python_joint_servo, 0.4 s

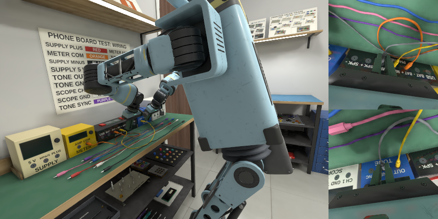R joints 109 30 -126 105 -146 57 -75, 543 -158 847, 61 0 -79, 0 100 0, 11. L joints 99 15 -107 90 55 -68 87, 532 35 845, 39 0 -92, 0 100 0, 11. Torso joints 468. Base. Camera -157 659 1143, 54 -81 -22, -84 -54 -6
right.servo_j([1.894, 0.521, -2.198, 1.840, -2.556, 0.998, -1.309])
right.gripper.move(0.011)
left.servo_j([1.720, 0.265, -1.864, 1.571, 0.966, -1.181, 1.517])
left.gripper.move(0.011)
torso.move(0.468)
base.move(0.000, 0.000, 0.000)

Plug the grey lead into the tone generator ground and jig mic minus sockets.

right.servo_j([1.884, 0.511, -2.193, 1.797, -2.581, 0.980, -1.308])
right.gripper.move(0.000)
left.servo_j([1.714, 0.256, -1.856, 1.522, 0.990, -1.166, 1.473])
left.gripper.move(0.000)
